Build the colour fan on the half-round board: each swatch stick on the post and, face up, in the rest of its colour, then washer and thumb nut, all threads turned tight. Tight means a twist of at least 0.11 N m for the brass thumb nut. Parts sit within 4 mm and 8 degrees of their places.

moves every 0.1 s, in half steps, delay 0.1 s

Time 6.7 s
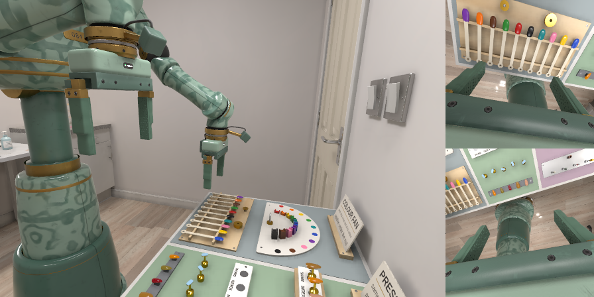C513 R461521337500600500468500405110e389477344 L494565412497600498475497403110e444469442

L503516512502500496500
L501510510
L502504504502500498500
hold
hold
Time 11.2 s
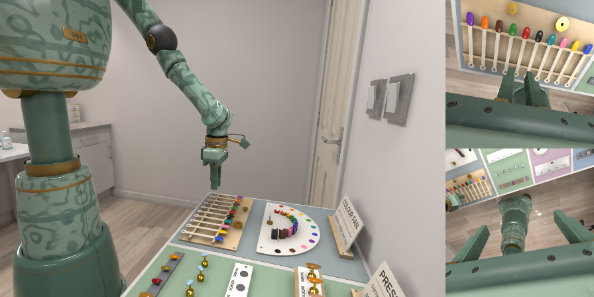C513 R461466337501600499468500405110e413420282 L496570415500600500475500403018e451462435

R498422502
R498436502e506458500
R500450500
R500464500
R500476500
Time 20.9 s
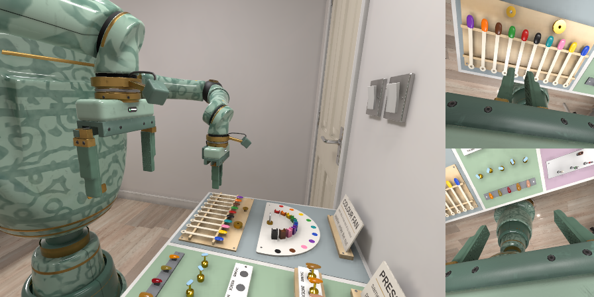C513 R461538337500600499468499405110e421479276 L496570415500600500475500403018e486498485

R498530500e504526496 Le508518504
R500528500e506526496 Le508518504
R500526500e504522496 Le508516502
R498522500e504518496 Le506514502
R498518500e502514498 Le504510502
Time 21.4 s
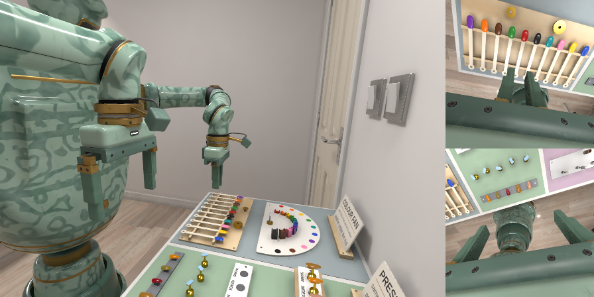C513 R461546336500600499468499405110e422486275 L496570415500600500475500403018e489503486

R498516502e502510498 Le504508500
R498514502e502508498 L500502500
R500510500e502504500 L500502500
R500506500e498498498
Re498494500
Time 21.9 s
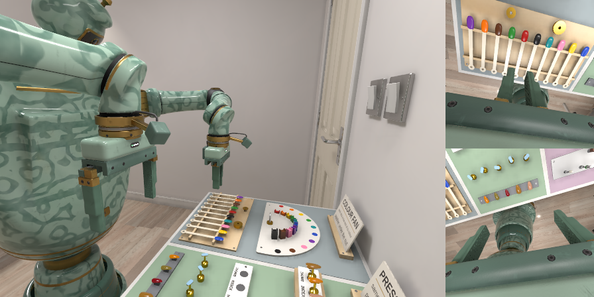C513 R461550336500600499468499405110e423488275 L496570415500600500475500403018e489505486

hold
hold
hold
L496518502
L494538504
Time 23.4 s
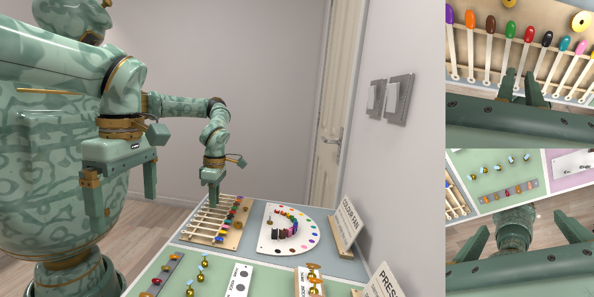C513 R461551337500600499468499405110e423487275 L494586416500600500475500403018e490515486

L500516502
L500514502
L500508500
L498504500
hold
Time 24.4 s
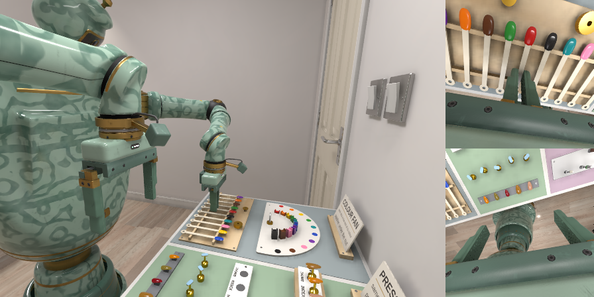C513 R461551337500600499468499405110e423487275 L494590416500600500476500403007e490517486

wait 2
L500494500
L502490500500498500500
L512484499500484500500
L524478497500470500500
L536476494500462500500
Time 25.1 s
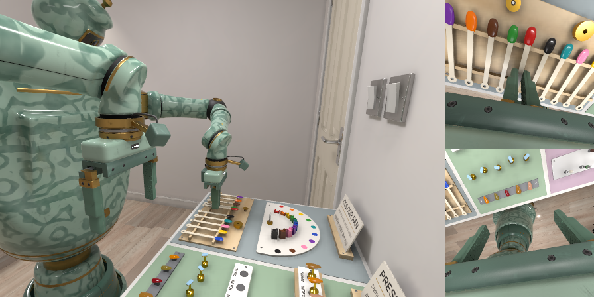C513 R461551337500600499468499405110e423487275 L496588416500600500484500401007e490516486

L549476493500462500500
L559478491500462500500
L565482492500462500500
L567486492500462500500
L567488490500462498500
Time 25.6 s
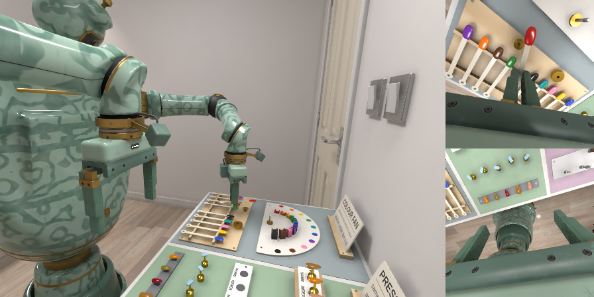C513 R461551337500600499468499405110e423487275 L511582414500600500521500402007e492511482

L569488490500462498500
L567492492498462498500
L565496492498462500500
L561498492500462500500
L552500493500462498500
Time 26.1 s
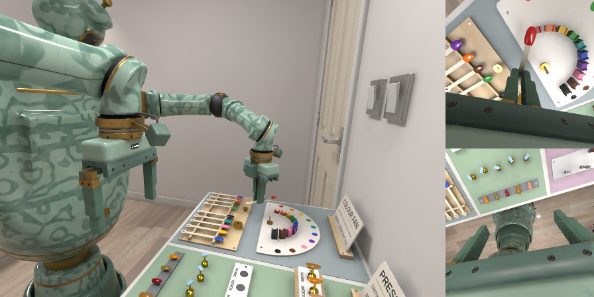C513 R461551337500600499468499405110e423487275 L530580411499600500555500416007e495510474

L544502495500462498500
L534504496500462498500
L524506497500462498500
L514508497500462500500
L506506498500464500500
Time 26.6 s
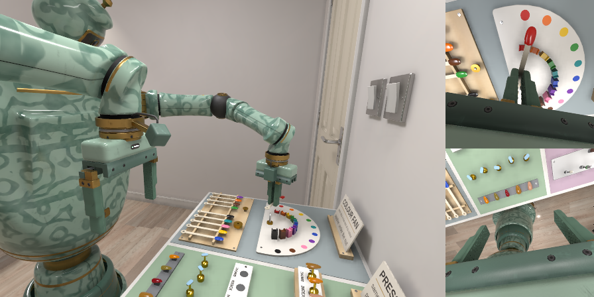C513 R461551337500600499468499405110e423487275 L540581410500600500581500442007e497510466

L502502500500478500500
hold
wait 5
L498498500
hold
hold
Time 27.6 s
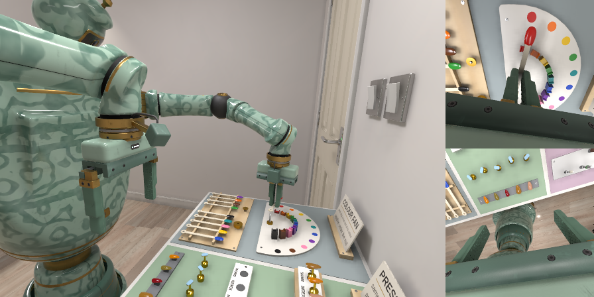C513 R461551336500600499468499405110e423487275 L540582410500600500588500453007e497510465

hold
L498504500
L498508498
L498508498500498500500
L498508500
L498508500
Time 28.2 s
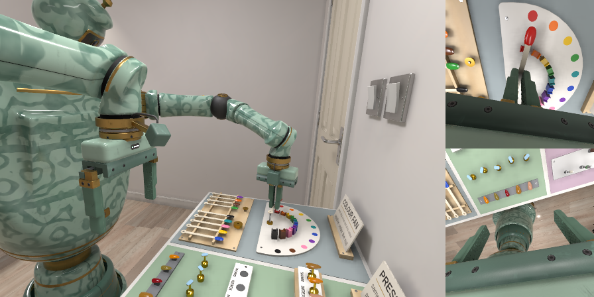C513 R461551336500600499468499405110e423487275 L540583409500600500589500454007e497511465

L498506500
L500504500
hold
hold
L498498502
hold
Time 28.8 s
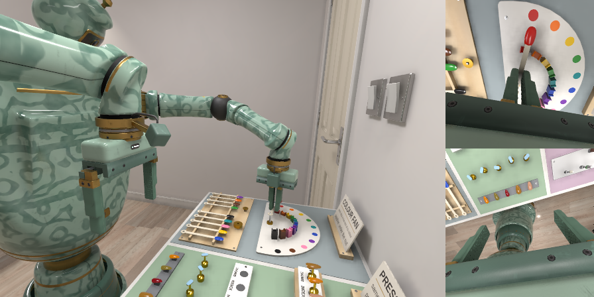C513 R461551337500600499468499405110e423487275 L540585409500600500589500454007e497512464

L500500500
L500510500
L498520500
L500522500
L500520500
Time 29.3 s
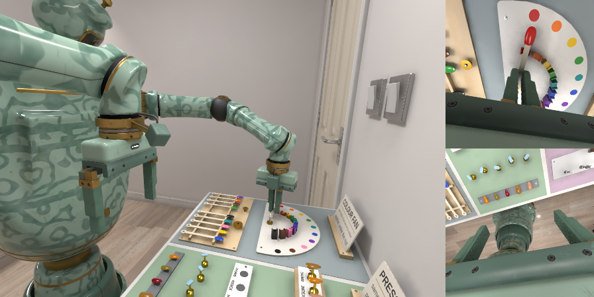C513 R461551336500600499468499405110e423487275 L540587409500600500589500454007e497513464

L498512500
L498504500500502498511
hold
L500500502500500500500
hold
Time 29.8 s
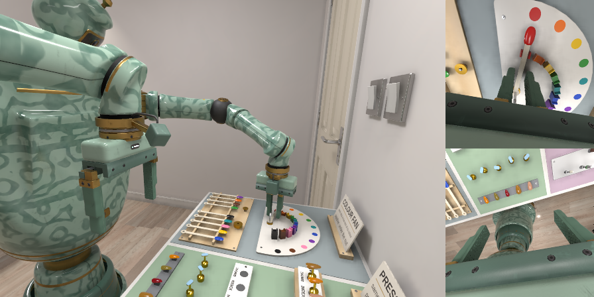C513 R461551337500600499468499405110e423487275 L540590409501600500588499453018e497515464

L498498500
hold
hold
hold
L500494500
L498490502
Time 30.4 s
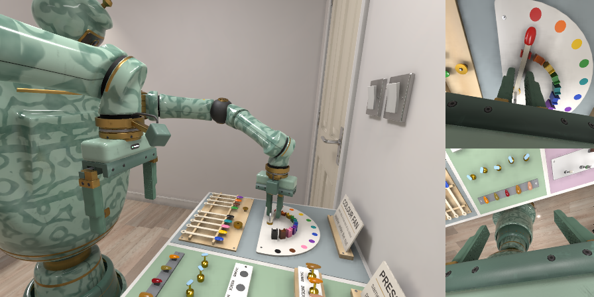C513 R461551337500600499468499405110e423487275 L540590409500600500588500453018e497515464

L490484507500508500500
L481480513500518500500
L471478518500528500500
L463480524500534500500
L454482529500538500500
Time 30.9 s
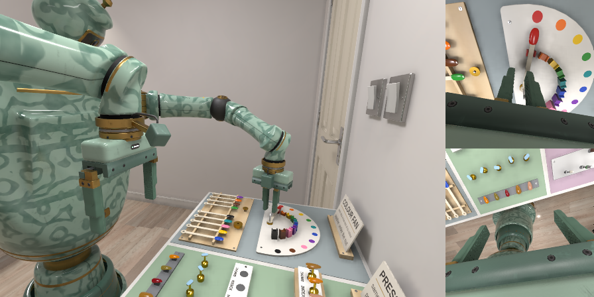C513 R461551337500600499468499405110e423487275 L536586412501600500582500442018e496513469

L448484535500540500500
L444486537500540500500
L444490537500538502500
L444492537502538502500
L442496537502538500500
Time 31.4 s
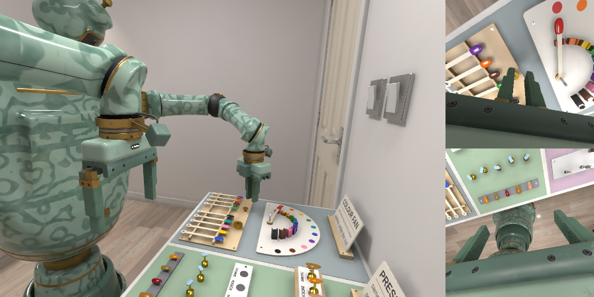C513 R461551337500600499468499405110e423487275 L522582421501600500556499417018e491511484

L442498537500538500500
L444500537500540502500
L448502535500540502500
L454506531502538502500
L460508526502538502500e481500525
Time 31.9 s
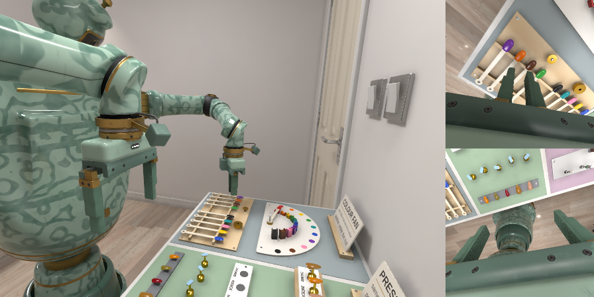C513 R461551337500600499468499405110e423487275 L509582430501600500525499403018e483512498

L467510520500538500500
L475510515500538500500
L483512511500536500500
L492510508500530500500
L496508502500522500500
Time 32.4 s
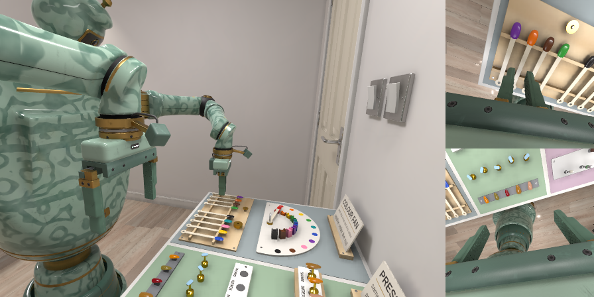C513 R461551337500600499468499405110e423487275 L499585436501600500485500401018e478513503

L498504500502512500500
hold
hold
L498506500
L500514500498498500500
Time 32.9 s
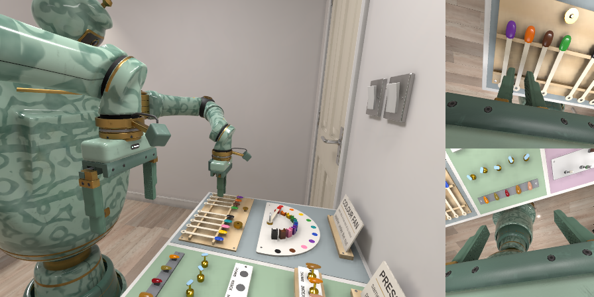C513 R461551337500600499468499405110e423487275 L499586436501600500475501403018e478514503

L500516500
L500514500500498500500
hold
L500502500
L500500500500500500488
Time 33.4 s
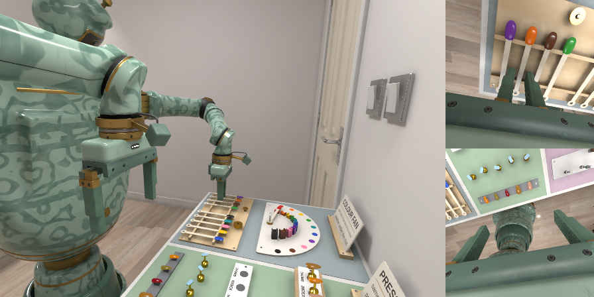C513 R461551337500600499468499405110e423487275 L499590436500600500476500403018e478515503

hold
hold
hold
hold
hold
L502492498
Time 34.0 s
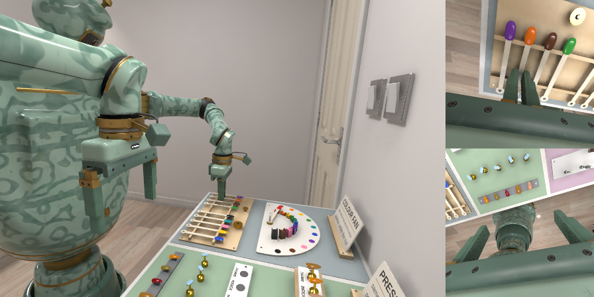C513 R461551337500600499468499405110e423487275 L499590436500600500476500403007e479515503

L506484494500498500500
L521476485500484500500
L538472474500468500500
L556474463500462500500
L569476454500462500500
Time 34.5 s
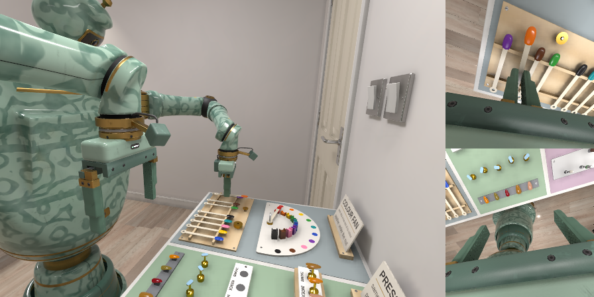C513 R461551337500600499468499405110e423487275 L505585432500600500492500400007e481513500

L575480450500462500500
L577482448500462500500
L579488447500462498500
L579492449500462498500
L571496452500462498500
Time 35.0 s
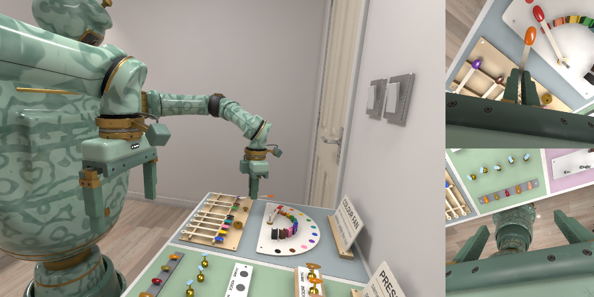C513 R461551337500600499468499405110e423487275 L527580418500600500528501404007e492511482

L563498458498462498500
L552504467498462498500
L540508474500462498500
L523510485500462500500
L510508493500464500500
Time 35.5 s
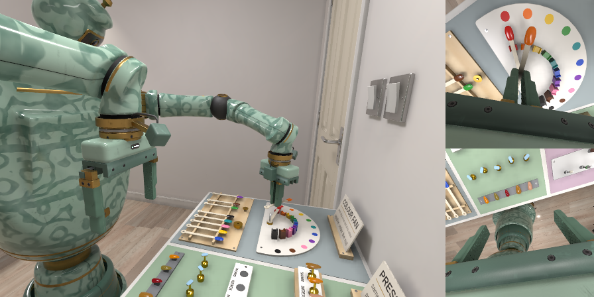C513 R461551336500600499468499405110e423487275 L541581408500600500561500420007e497511464

L504504498500478498500
L502502500500492498500
hold
hold
hold
L498502502
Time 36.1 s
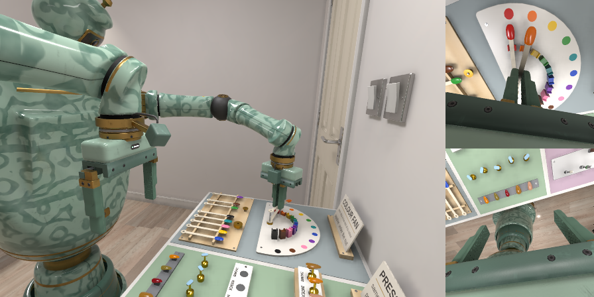C513 R461551336500600499468499405110e423487275 L543582408500600500571500430007e497512462

L498504500
L498506500
L500506500
L500508500
L498508500
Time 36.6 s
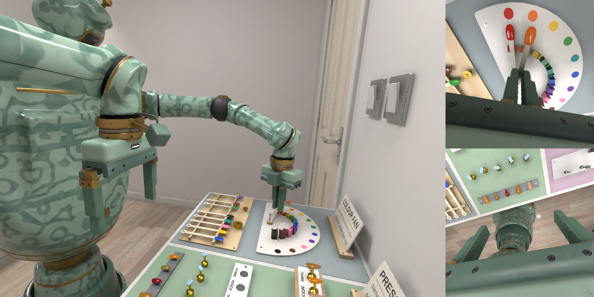C513 R461551336500600499468499405110e423487275 L542584408500600500571500430007e497513462

hold
L500500502
hold
hold
L498508500
L498518500
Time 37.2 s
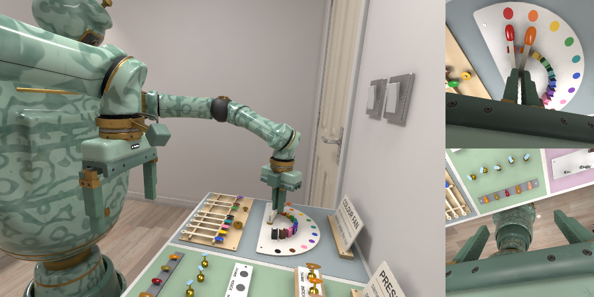C513 R461551336500600499468499405110e423487275 L542585408500600500571500430007e497513462

L500522500e500506494
L500520500
L498510500
L498504500500500500511
hold
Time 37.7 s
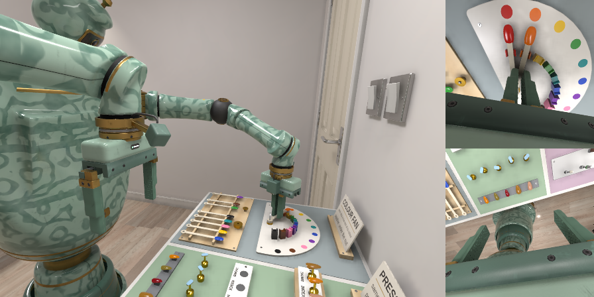C513 R461551336500600499468499405110e423487275 L542590408500600500571500430007e497515461

hold
hold
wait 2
L498490500
L496480500500502500500
L486466495500510500500
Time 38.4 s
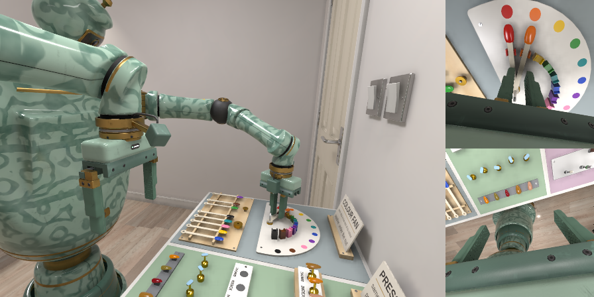C513 R461551336500600499468499405110e423487275 L542588408500600500571500430018e497515461

L473456490500520500500
L449456483500528500500
L427462476500534500500
L412472471500538500500
L404484468500538500500
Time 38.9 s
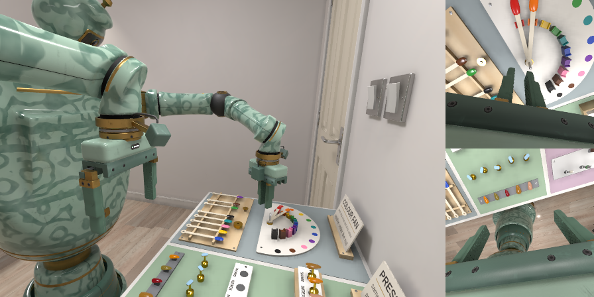C513 R461551337500600499468499405110e423487275 L529578403501600500552500415018e497509465

L400496466500538502500
L398504466500538502500
L402510466500538502500
L406516468500538502500
L415520473500538502500
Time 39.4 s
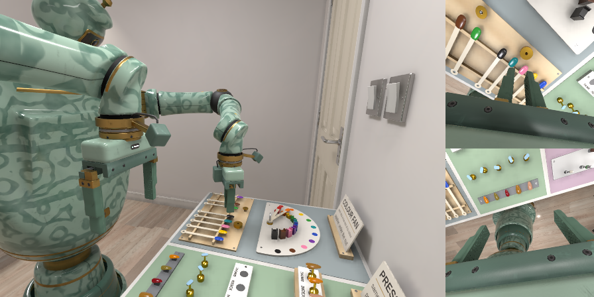C513 R461551337500600499468499405110e423487275 L503579394501600500518500402018e497507465

L429522476500538500500
L447522483500536500500
L461522488500536502500
L476518493498530502500
L488512495498524500500
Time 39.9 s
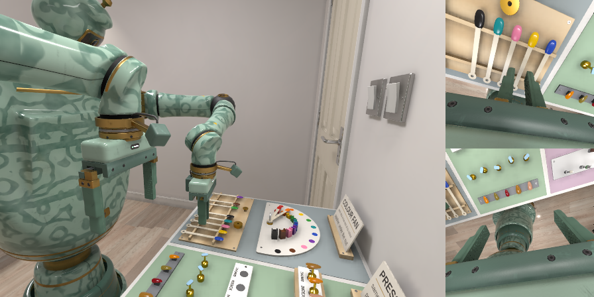C513 R461551336500600499468499405110e423487275 L488584389500600501487501401018e498511458

L496506500500514500500
hold
hold
hold
L500506500
L500514500
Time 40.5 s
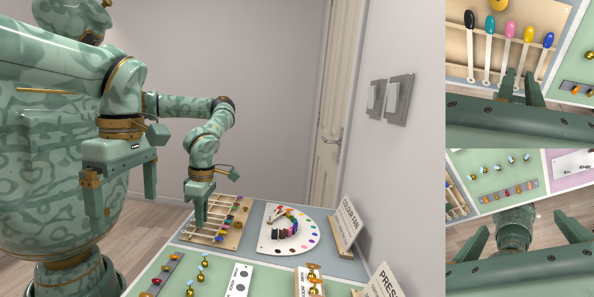C513 R461551337500600499468499405110e423487275 L487586389500600500475500403018e498513458

L498516502
L500514502
L500508500
hold
hold
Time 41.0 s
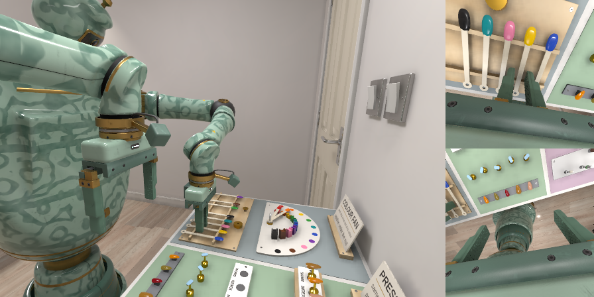C513 R461551337500600499468499405110e423487275 L487590389500600500475500403018e498516457

L500500502500500500488
hold
hold
L498500500
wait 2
L502494500
L508486502
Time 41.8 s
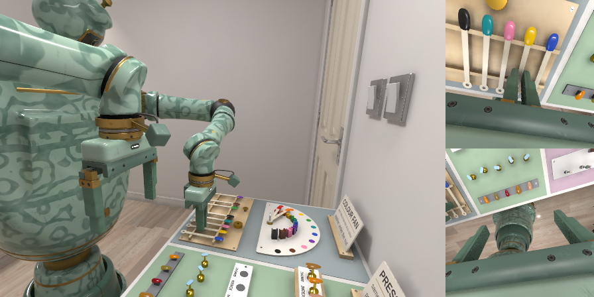C513 R461551336500600499468499405110e423487275 L487590389500600500475500403007e498516458

L524478507500496500500
L539474512500492500500
L559474517500486500500
L577476523500480500500
L587480525500474498500
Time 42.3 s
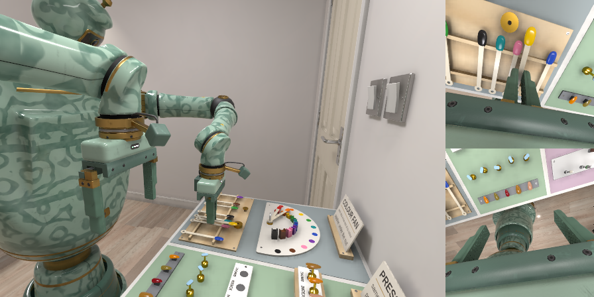C513 R461551336500600499468499405110e423487275 L495585391500600500481500402007e497512461

L591484527500470498500
L591486527500466500500
L591488527500466500500
L591492527500466498500
L587494525500466498500
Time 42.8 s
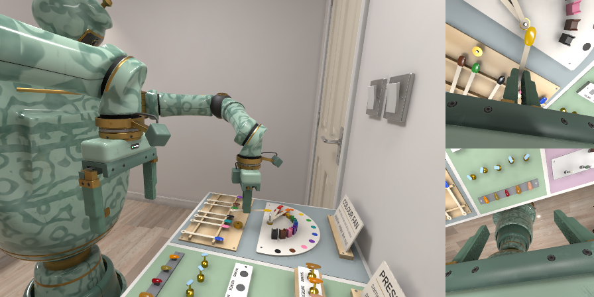C513 R461551337500600499468499405110e423487275 L520580399500600500510500401007e497510465

L579498523500466498500
L567502520500468500500
L551506515502472500500
L539508510502478498500
L524508507500484498500
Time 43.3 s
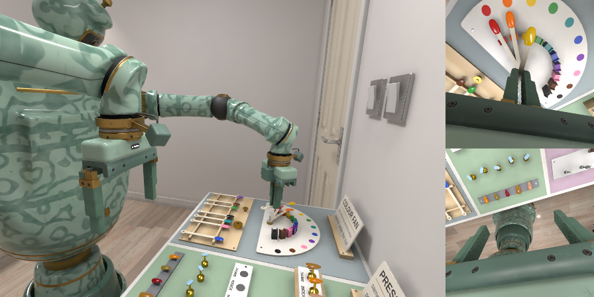C513 R461551337500600499468499405110e423487275 L540580405499600500540500408007e497512461

L512506505500490498500
L506504502
hold
hold
hold
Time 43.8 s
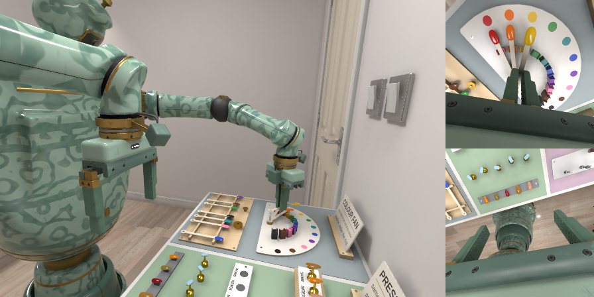C513 R461551337500600499468499405110e423487275 L544582406500600500547500412007e498513459

L498498500
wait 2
L498502500
L500504500
L500506500
L498508500
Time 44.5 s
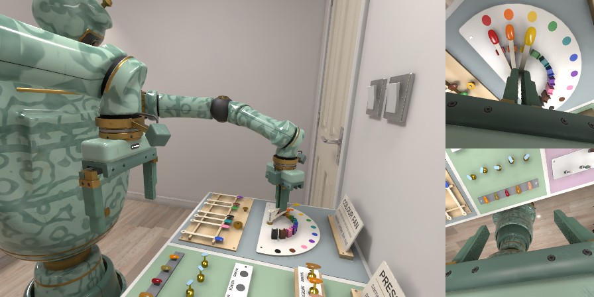C513 R461551337500600499468499405110e423487275 L544582406500600500547500412007e498513459

L498508500
L498508502
hold
L500500500
hold
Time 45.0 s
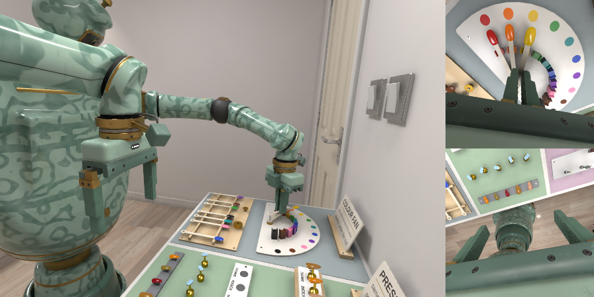C513 R461551336500600499468499405110e423487275 L544584406500600500547500412007e498514459

hold
L498508500
L498518500
L500520500
L500520502
L498512500
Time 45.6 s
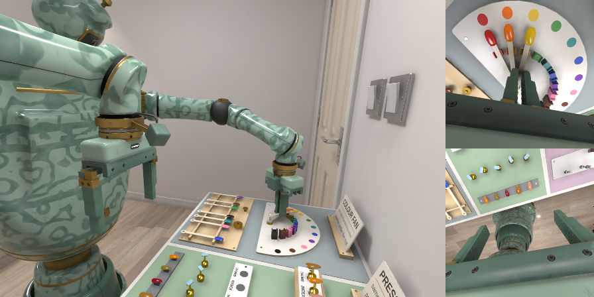C513 R461551337500600499468499405110e423487275 L544587406500600500547500412007e497516458

L498504500500500500511
hold
hold
hold
hold
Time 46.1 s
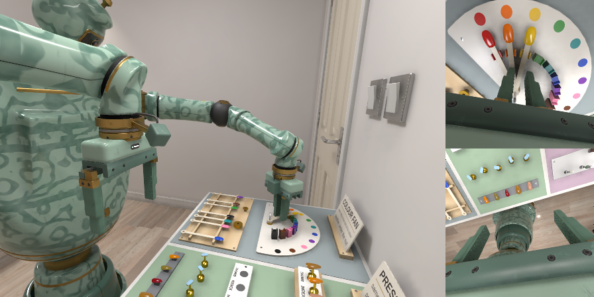C513 R461551336500600499468499405110e423487275 L544589405500600500547500412018e497517458

hold
L498490502
L494478504
L480466507498504500500
L461460514500512500500
L439462522500522500500
